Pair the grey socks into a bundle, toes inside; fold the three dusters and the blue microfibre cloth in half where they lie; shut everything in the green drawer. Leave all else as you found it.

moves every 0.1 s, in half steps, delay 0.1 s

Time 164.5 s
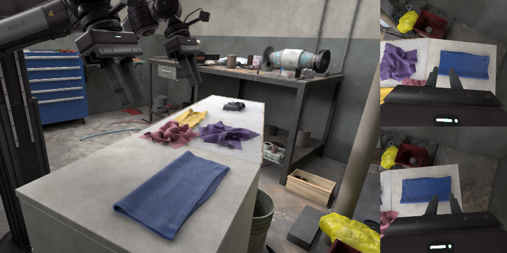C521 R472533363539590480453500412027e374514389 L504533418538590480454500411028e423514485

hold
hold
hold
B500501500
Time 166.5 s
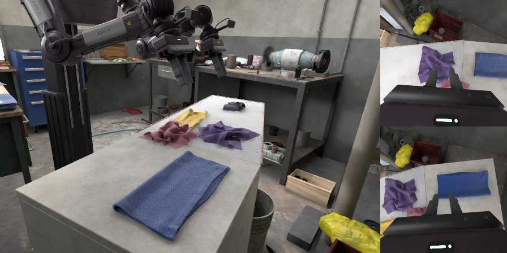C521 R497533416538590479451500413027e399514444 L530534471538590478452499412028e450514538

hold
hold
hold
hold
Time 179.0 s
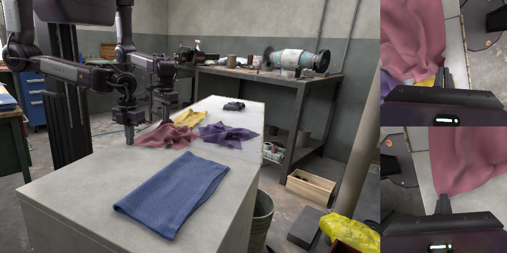C521 R448594447501600500588500453000e360523458 L476587494501600500431500573003e419524562

R496488499
R498484499
R498488499 L497500501
hold
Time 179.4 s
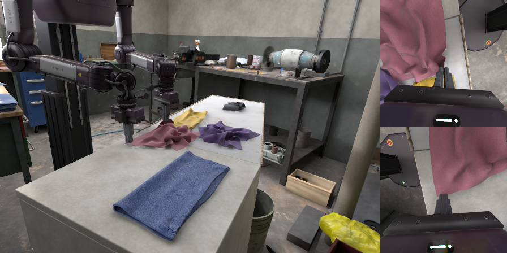C521 R448592446500600500588500453000e359523459 L476587494501600500431500573003e419524562

hold
R499500502
hold
hold
hold
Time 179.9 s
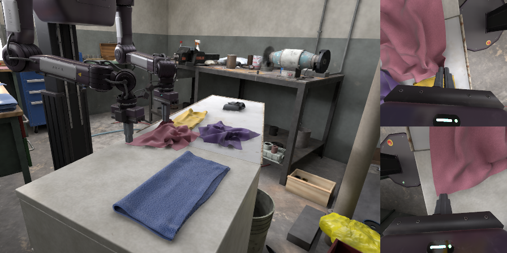C521 R448592446500600500588500453000e360523459 L476587494500600500431500573003e419524562

R500500500 L500500500
hold
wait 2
R502498505500496500532
R507498509500494500500
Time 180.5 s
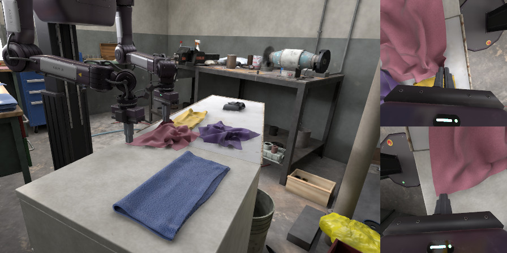C521 R448592446500600500588500453000e360523459 L476587494500600500431500573003e419524562

R509500510500494500500
R507502509500494500500
R503502508500492500500
R500502504500492500500
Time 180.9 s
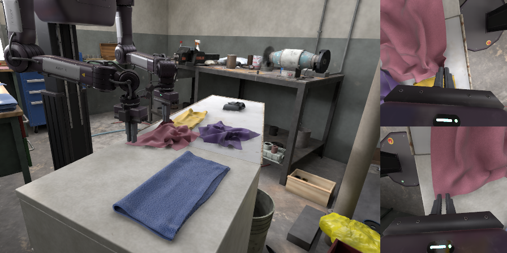C521 R450592448500600500591500458016e362523458 L476587494500600500431500573003e419524562

R499504502
R499506502
R498510499
R498512499
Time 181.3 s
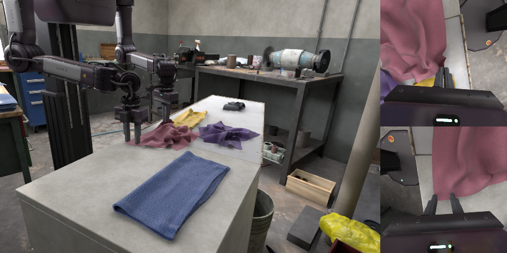C521 R450594449500600500592500460032e362523457 L476587494501600500431500573003e419524562

hold
R497504501
hold
hold
R497506501500500500497
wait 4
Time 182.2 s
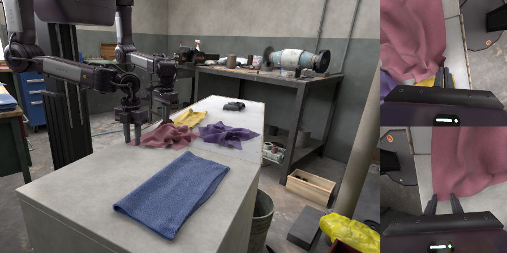C521 R450594448500600500592500460032e362523457 L476587494501600500431500573003e419524562

hold
hold
R497506501500500500497
hold
R495504502500500500497
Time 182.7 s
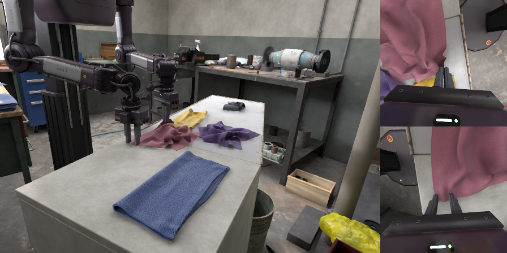C521 R450594448500600500592500460028e363523457 L476587494501600500431500573003e419524562

hold
R496506500500500500497
hold
R495506502499500502497
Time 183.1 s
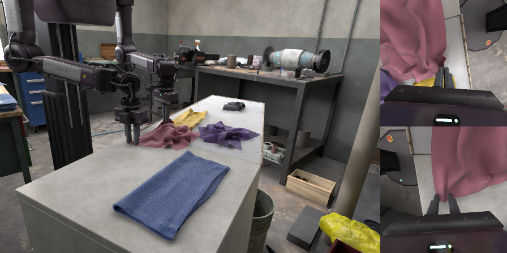C521 R450594448501600500592499460022e362523457 L476587494501600500431500573003e419524562

hold
R497506501500500500497
hold
R495504502500500500497
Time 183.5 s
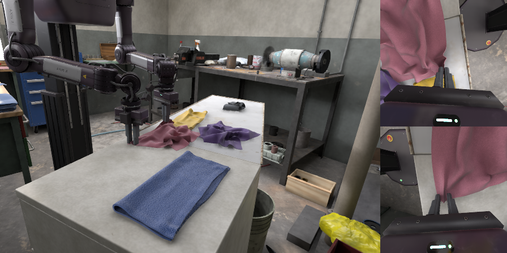C521 R450594448500600500592500460016e362523456 L476587494500600500431500573003e419524562

hold
R497506501502500501497
hold
R495504502500500500497
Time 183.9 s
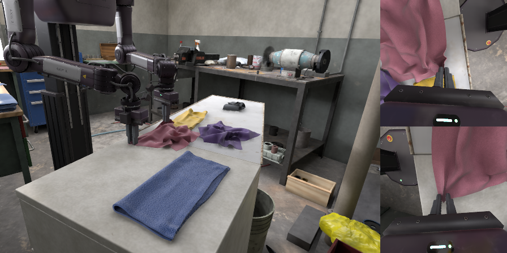C521 R450594448500600500592500460010e362523457 L476587494501600500431500573003e419524562

hold
R496506500499500502497
hold
hold
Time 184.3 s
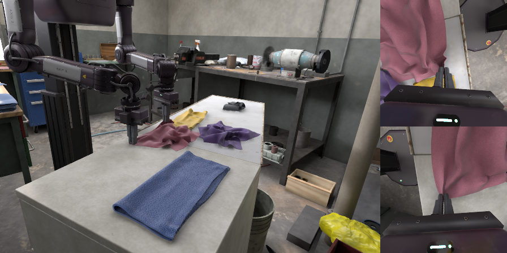C521 R450594449500600500592500460003e362523457 L476587494501600500431500573003e419524562

hold
hold
R496506500500500500507
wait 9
R495480496498502495504 L497486497498504495504
R497454490495504491500 L497472492495508490500
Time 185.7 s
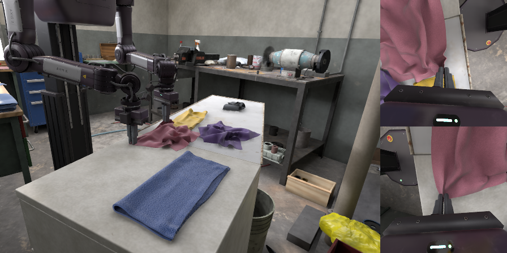C521 R450594448501600500592499460003e362523457 L476587494501600500432501573003e419524562

R499440487494504489500 L494464493494510489500
R498438488494504487500 L494460493494510489500
R500438489496504488500 L498458493494508487500
R502438490495504490500 L500458496494508487500
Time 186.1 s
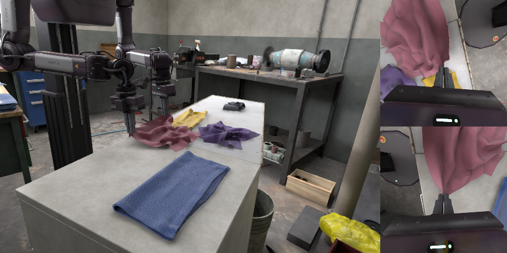C521 R450581446510599495590489457003e356523456 L476579492510599495438510577003e419523567

R501436492492504486500 L501454496495508485500
R501436492489502483500 L501452496494506483500
R500436494490500481500 L501448496493504480500
R500436494491500479500 L499444497491504479500
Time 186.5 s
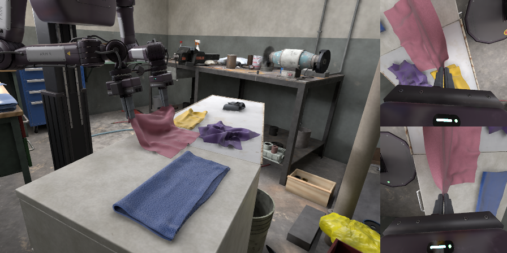C521 R451567443521597489587476457003e351522454 L476569491521597490443521580003e421522574

R500436494491502479500 L501442498492506482500
R501434492492502482500 L501440496492506482500
R503434493492500482500 L503436497493506480500
R502434494490500481500 L503434497493506480500
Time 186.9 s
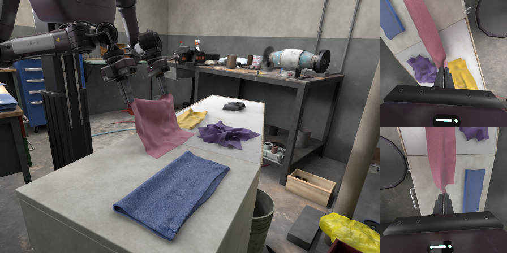C521 R451552442535592482582461458003e345519447 L476555490535592482451534580003e429519583

R501432496490502481500 L503432497493504480500
R502432494490502481500 L503428497493504480500
R502432494490500481500 L503424497493506480500e548476519
R501432496490500481500 L503422497493506480500
